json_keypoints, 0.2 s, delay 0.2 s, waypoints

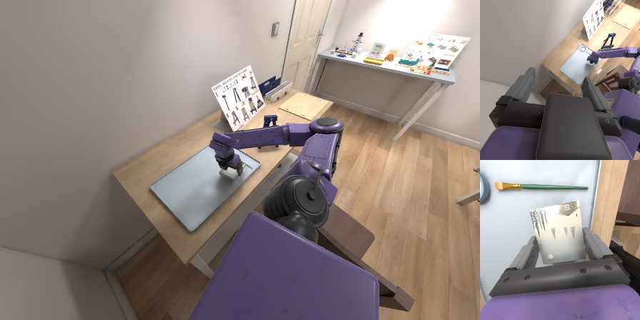R 359 -453 61, 0 -24 -97, -100 -3 0, 84. L 400 42 789, 44 -61 -65, -89 -39 -23, 94. Base. Head -60 48. Camera 90 -68 650, 33 -58 -75, -86 -50 0
{"right": {"points": [359.0, -424.0, 177.7, 411.4, -452.1, 61.2, 307.5, -454.7, 61.5]}, "left": {"points": [346.6, 115.3, 867.4, 348.9, 19.2, 775.7, 450.3, 63.9, 802.2]}, "base": [0.0, 0.0, 0.000], "head": [-1.044, 0.843]}

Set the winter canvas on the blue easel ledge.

{"right": {"points": [340.2, -480.4, 193.8, 383.5, -461.0, 74.0, 305.4, -513.5, 74.2]}, "left": {"points": [346.3, 114.6, 867.5, 348.7, 18.6, 775.7, 450.1, 63.4, 802.4]}, "head": [-1.034, 0.841]}
